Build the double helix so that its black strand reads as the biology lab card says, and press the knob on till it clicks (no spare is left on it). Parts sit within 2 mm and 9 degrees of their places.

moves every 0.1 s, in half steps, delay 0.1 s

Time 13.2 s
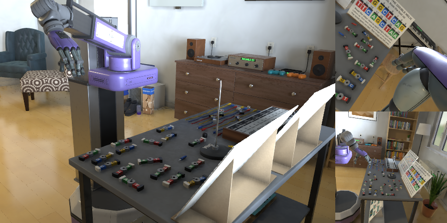C518 R418545499500600500576500436093t515490622i521603619m504605623r487605619l472601598e403502537

hold
R500498500
Ri501500500r500493502l500498501
Ri502500500m501500500r500464501l501481507
Rm502500500r501442485l504457503
R502500502m502500500r503441464l509441481
Ri501500500r504464463l509454467
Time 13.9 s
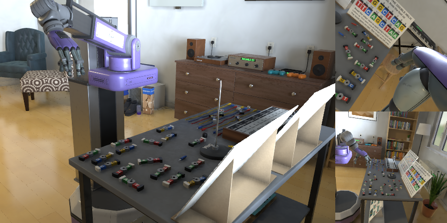C518 R418545499500600500576500436093t515490622i523603619m505605623r487568620l473580605e403502537

Rr502486474
Rl503494489
Rr501499495l502498495
R514498488t500504500i500497501m500496500r501499497l501499497
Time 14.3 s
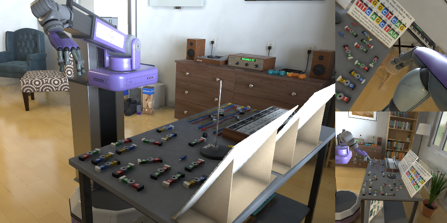C518 R418545499500600500576500436093t515490622i524603619m506605623r491532581l481533574e403502537

R536498470t500507500i500494502m500493500
R540498468t500510500i500491503m500490500r500500498
Rt500511500i500492502m500490500
R506500496t500511500i500491502m500489500
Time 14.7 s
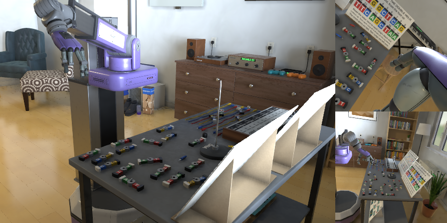C518 R423545495500600500577500436085t515497622i524597621m506598623r492531579l482532571e407502533

Rt500511500i500491501m500489500
Rt500509500i500490501m500489500
Rt500507500i500490500m500489500
Rt500505500i500490500m500489500 B500498500
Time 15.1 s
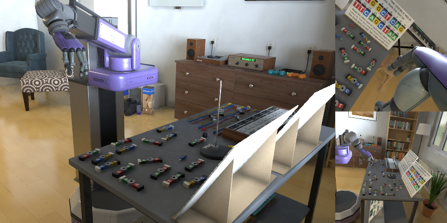C518 R424545494500600500576500436059t515511622i524585623m506584623r492532578l482532571e407502532

Rt500505500i500490500m500495500 B499493500
R500498500t500506500i500496500m500496500 B499485500
Ri500498500m500499500 B498476500
Rt500506498i499493499m500493498r500499498l501500499 B497467499
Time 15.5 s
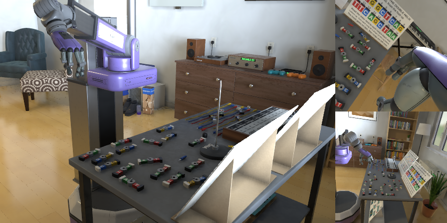C518 R422545492500600500576500436041t515518622i524574623m506574623r492532578l482532571e405502530

Rt500497500i500499500m500499500r499500500l501500500 B496460499
Rt500499500 B496453500
Rt500501501 B496447500
Rt501515497i499494499m500494498r500499498l501500499 B495441499
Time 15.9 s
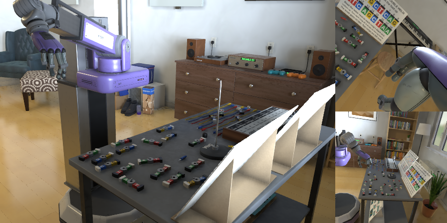C518 R410545481500600500576500435038t515519622i524572623m506572623r491531578l482532570e393502518

Rt500503500i500500499m500501500r500500499l501500500 B495436499
Ri500501500m500502500l500500501 B494432499
B494431499
B494429499
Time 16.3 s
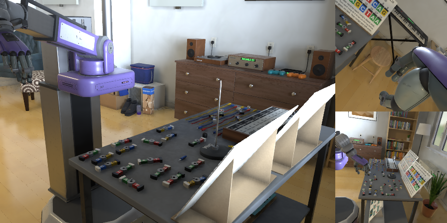C518 R390545461500600500576500435031t515525622i523571622m506572622r491531578l482532570e374502499

B494430499
B494431499
B494432499
B495436500
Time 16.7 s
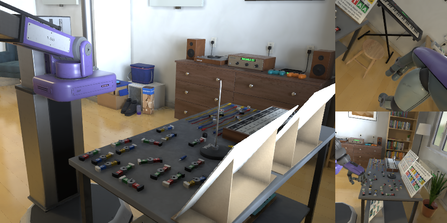C518 R368545440500600500576500435034t515523622i524572623m506573623r491532578l481532571e351502478

B495440500
B495445499
B496451499
B497459500
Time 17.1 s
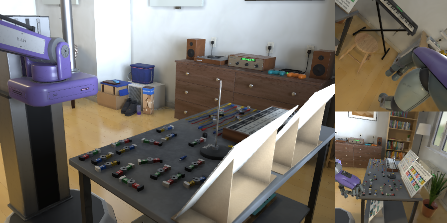C518 R349545421500600500576500435034t515523622i524572623m506573623r491532578l481532571e333502460

B497466500
B497474499
B498483499
B499492500
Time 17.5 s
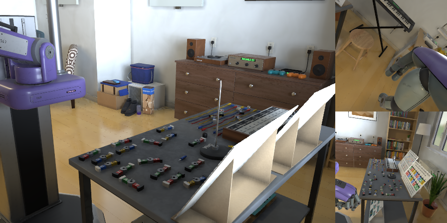C518 R338545411500600500576500435034t515523622i524572623m506573623r491532578l481532571e322502449

hold
hold
hold
hold
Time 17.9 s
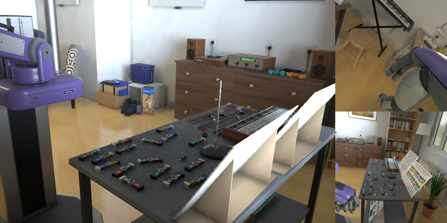C518 R337545410500600500576500435034t515523622i524572623m506573623r491532578l481532571e320502448

hold
R526506508500498500500
R556514518500496500500
R590524526500492500500
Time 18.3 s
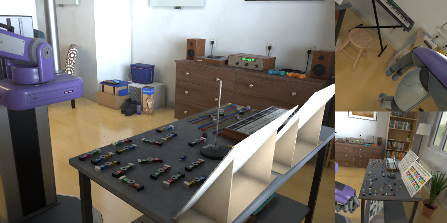C518 R338545410500600500576500435034t515523622i524572623m506573622r491532578l481532571e321502448

R610530532502490500500
R626536535502488498500
R632536535502488498500
R636536535500488498500
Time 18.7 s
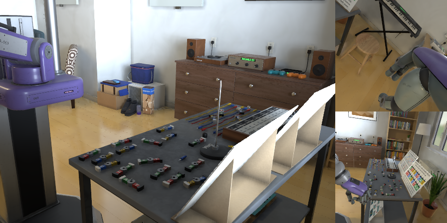C518 R358551416500600501580501440034t515523622i524572623m506573623r491532578l481532571e337507453

R636538535500488498500
R636538537502488498500
R636538539502488496500
R638538541502488496500
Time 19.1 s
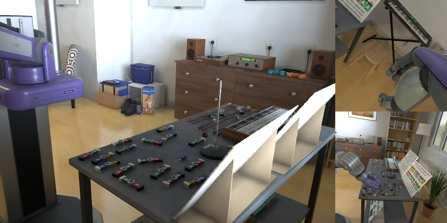C518 R384559423500600502584501446034t515523622i524572623m506573623r491532578l481532571e358514458

R636538541500490496500
R634538545502490498500
R632540549502492498500
R630540553502492498500
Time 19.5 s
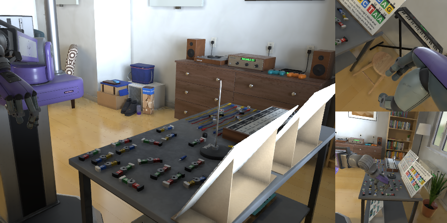C518 R411567431501600503588501453034t515523622i524572623m506573623r491532578l481532571e378520463

R630540557500494496500
R628540561500496496500
R624540565502498496500
R622540569
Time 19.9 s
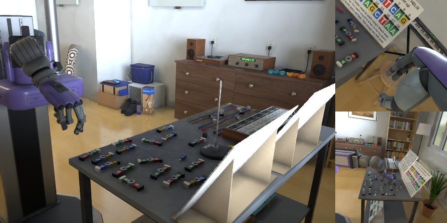C518 R436575442501600504590501457034t515523622i524572623m506573623r491532578l481532571e398527471

R618542573
R616542579
R612542582502502498500
R610542586502506498500
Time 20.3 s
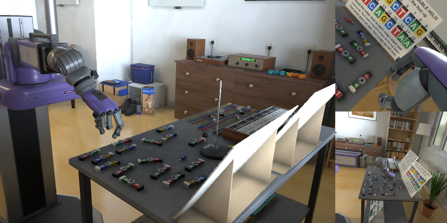C518 R459583456501600505590501457034t515523622i524572623m506573622r491532578l481532571e416534483

R606542590502508496500
R604542594502508496500
R600542598502510496500
R598544602502510498500
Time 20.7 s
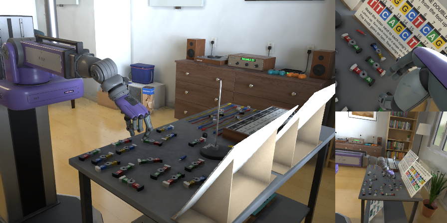C518 R480592474502600506588501453034t515523622i524572623m506573623r491532578l481532571e433541497

R594542604502512498500
R590542604502514498500
R588542606502514496500
R586542610502514496500
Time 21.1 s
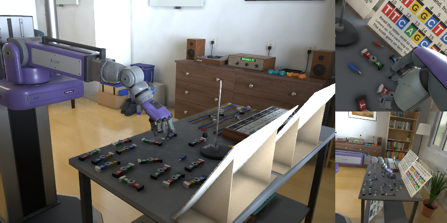C518 R499600494503600507584501446034t515523622i524572623m506573623r491532578l481532571e449548514

R584542612502516498500
R582542610502516498500
R580542606502516498500
R572538598502516498500
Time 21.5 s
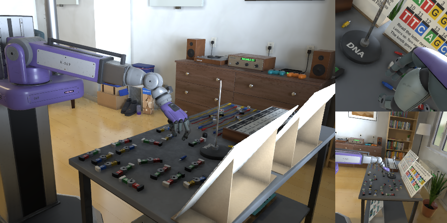C518 R515609516505600507578500437034t515523622i524572623m506573623r491532578l481532571e465555533

R560534586502514498500
R544524564502510498500
R530516542502506498500
R514506520500504498500
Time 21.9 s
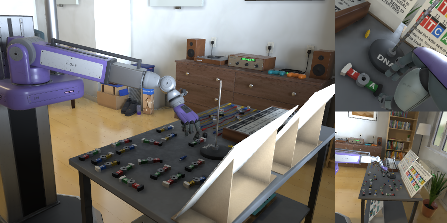C518 R528616534506600507572500430034t515523622i524572623m506573623r491532578l481532571e477562549

hold
hold
hold
hold
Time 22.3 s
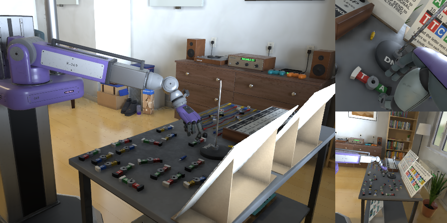C518 R530617536507599507570500429034t515523622i524572623m506573623r491532578l481532571e479563552

hold
R498496498
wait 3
R502508502t500504500i500497500m500497500
R504518506t500505500i500496500m500496500
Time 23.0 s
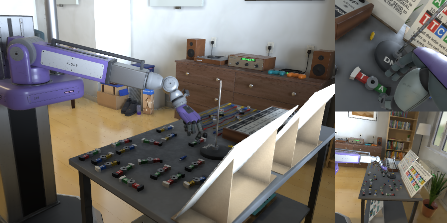C518 R530617536507599507570500429034t515523622i524572623m506573622r491532578l481532571e479563551

R504526506t500505500i500495500m500496500
R500528502t500504500i500495500m500496500
R498526498t500504500i500495500m500496500
R498518498t500504500i500495500m500496500
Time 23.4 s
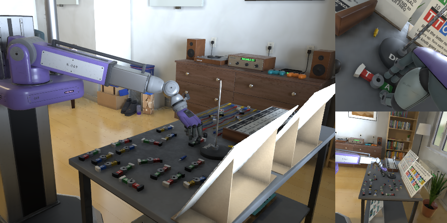C518 R530623537507599507570500429022t515529622i524566623m506567622r491532578l481532571e480566552

R498508500t500504500i500495499m500496500
Rt500504500i500495499m500496500
Rt499504500m500496500
Rt499499500i500499500m500496500
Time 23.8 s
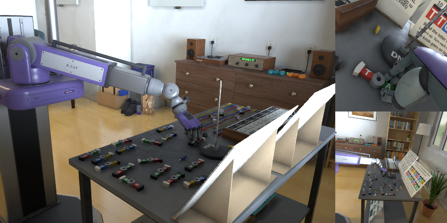C518 R530625537507599507570500429013t516533622i524560622m506562623r491532578l481532571e480569552

Rt500503499i500502501m500499500
Rt501511496i499499500m500497498r500499497l501500498
Rt502517493i499495498m500494497r501499496l502499496
Rt502516494i499492498m500493497r501499496
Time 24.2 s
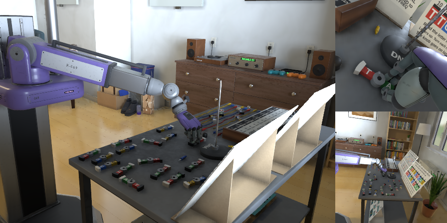C518 R530625537507599507570500429010t515536621i523561623m506561622r491531577l481532569e480569552

Ri499490497m499491496r500499496l502500496
Rr500499496l502500496
Rm499492497r500499496l502500496
Rt502515494r500499496l501500496
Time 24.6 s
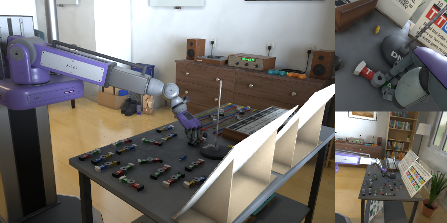C518 R530625537507599507570500429008t515537621i523560622m506560622r492530572l483531564e480569552

Rr500499496l500499496
R498494498r500499496l500500497
R498482498r500499496l500500497e500484500
R498464500r500500496e500466498
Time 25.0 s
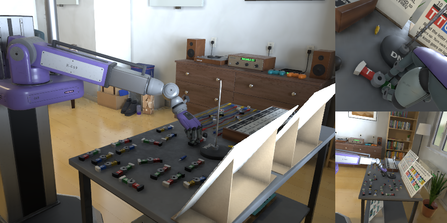C518 R530624537507599507570500429008t515537621i523560622m506560622r492529568l483530559e480569552

R498448500e500450502
R498440500e500444502
R498436500r500500497e502438500
R498440500e500444500
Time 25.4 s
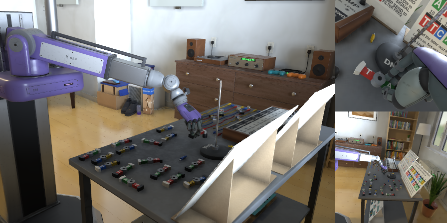C518 R530614537507599507570500429008t515537621i523560622m506560622r492529565l483531557e480560552

R498446500e500448500
R500456498e502456500
R500470498e504470500
hold
